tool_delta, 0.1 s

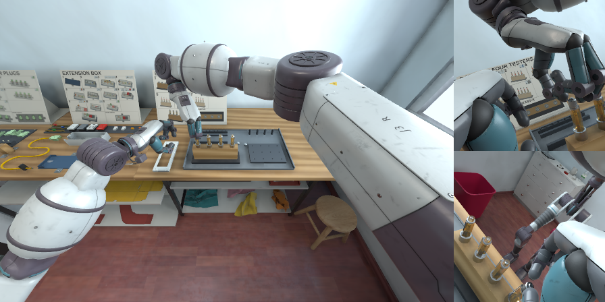R -130 391 485, 0 100 -1, 40 -1 -91, 5, tips 24 40 134, 27 77 135, 9 54 93. L -218 411 471, 39 80 45, -7 51 -85, 10, tips 24 -36 133, 26 -80 135, 9 -54 92. Base. Head 0 45. Camera 546, 0 71 71, 100 0 0

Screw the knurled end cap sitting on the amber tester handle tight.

R500500500500500500499t500502500i500498500m500500500 L500500500t500500500m499500500 B500500500
